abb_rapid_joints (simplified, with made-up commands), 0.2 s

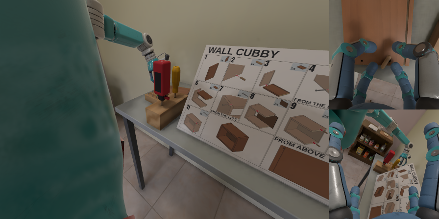R joints 43 36 -12 110 131 -77 61, 341 -94 412, -40 91 -7, 90 37 -24, 126, tips 0 -73 123, 72 0 123, 0 72 123, -72 0 123. L joints 30 75 -38 46 114 -70 47, 440 652 65, 29 -31 -90, -18 -95 27, 34, tips 0 24 123, 24 0 123, 0 -23 123, -24 0 123. Torso joints 500. Base. Head 60 33. Camera 121 77 294, 43 73 -54, 86 -51 0
T_ROB_R: MoveAbsJ [42.9,35.7,-11.8,110.4,131.1,-76.7,60.9], v10, fine, tool0;
T_ROB_R: g_MoveTo 126.1;
T_ROB_R: Set_thumb [0.0,-72.5,123.2];
T_ROB_R: Set_index [72.4,0.0,123.3];
T_ROB_R: Set_middle [0.0,72.4,123.3];
T_ROB_R: Set_ring [-72.4,0.0,123.3];
T_ROB_L: MoveAbsJ [29.6,74.6,-37.6,46.4,113.9,-69.9,47.2], v10, fine, tool0;
T_ROB_L: g_MoveTo 33.9;
T_ROB_L: Set_thumb [0.0,24.1,123.2];
T_ROB_L: Set_index [23.6,0.0,123.1];
T_ROB_L: Set_middle [0.0,-23.2,123.1];
T_ROB_L: Set_ring [-23.6,0.0,123.1];
Set_torso [500.0];
Set_base [0.0,0.0,0.0];
Set_head [59.6,32.6];

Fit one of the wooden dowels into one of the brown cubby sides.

T_ROB_L: MoveAbsJ [29.1,74.9,-37.5,47.0,114.0,-69.2,48.3], v20, fine, tool0;
T_ROB_L: g_MoveTo 34.0;
T_ROB_L: Set_thumb [0.0,23.8,123.6];
T_ROB_L: Set_index [23.7,0.0,123.1];
T_ROB_L: Set_middle [0.0,-22.8,122.4];
T_ROB_L: Set_ring [-24.0,0.0,123.5];
Set_head [59.4,32.6];
